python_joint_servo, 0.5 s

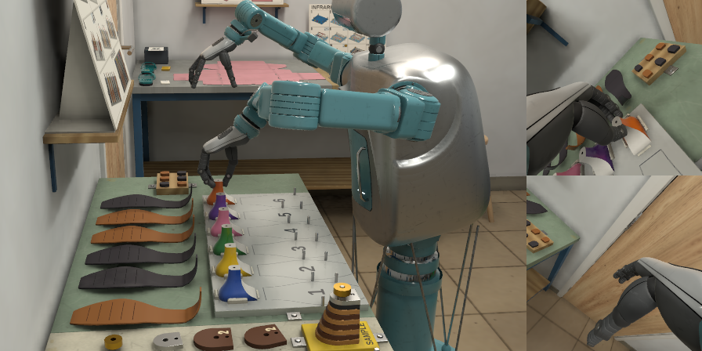R joints 114 81 -70 117 82 -85 36, 502 -378 210, 0 0 -100, 100 0 0, 96, tips 15 -12 123, 24 105 124, 6 106 125. L joints 117 29 -103 123 56 -82 98, 515 73 67, 3 2 -100, -100 2 -3, 14, tips 16 -32 124, 23 -62 125, 7 -61 126. Torso joints 167. Base. Camera 600 1602 602, -12 -94 -32, -99 12 2
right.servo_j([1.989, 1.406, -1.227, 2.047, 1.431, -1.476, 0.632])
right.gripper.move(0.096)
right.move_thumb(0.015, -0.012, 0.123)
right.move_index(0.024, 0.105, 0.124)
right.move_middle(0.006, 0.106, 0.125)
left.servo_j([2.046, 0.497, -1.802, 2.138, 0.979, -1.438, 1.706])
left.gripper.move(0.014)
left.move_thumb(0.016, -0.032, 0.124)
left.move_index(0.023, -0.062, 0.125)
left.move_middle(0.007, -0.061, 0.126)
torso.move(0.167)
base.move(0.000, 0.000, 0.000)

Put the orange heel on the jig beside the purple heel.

left.gripper.move(0.023)
left.move_thumb(0.015, -0.026, 0.125)
left.move_index(0.024, -0.068, 0.125)
left.move_middle(0.007, -0.067, 0.126)
